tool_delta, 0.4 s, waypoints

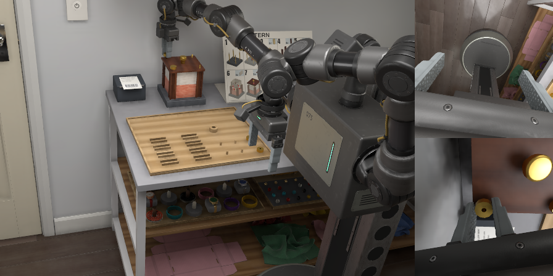R -107 798 1968, 0 100 0, 54 0 -84, 24. L 191 675 1049, 0 100 0, -33 0 94, 110. Base. Camera 982, 4 52 85, 100 -8 0

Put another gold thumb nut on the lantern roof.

R499500506500500518510 L500500500 B500500500
